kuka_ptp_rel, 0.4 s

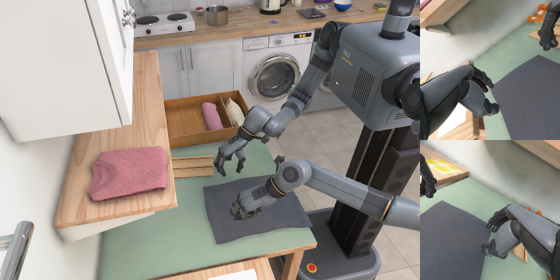R joints 12 12 -42 107 -6 -74 54, 530 1 921, 4 20 -98, 100 -1 4, 39, tips 17 19 123, 26 74 125, 6 74 124, -13 40 66. L joints 8 53 -39 122 13 -61 60, 525 193 922, 7 -8 -99, -100 1 -7, 39, tips 16 -19 124, 26 -74 125, 6 -75 125, -13 -40 66. Torso joints 739. Base. Camera 714 732 1699, -12 -76 -64, -98 19 -5

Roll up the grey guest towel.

R: PTP_REL {A1 11.68, A2 0.11, A3 -4.43, A4 -14.02, A5 3.71, A6 0.14, A7 4.63}
R: GRIP(39.1)
L: PTP_REL {A1 8.56, A2 -5.50, A3 -3.61, A4 -11.75, A5 3.75, A6 -0.33, A7 -2.96}
L: GRIP(38.8)
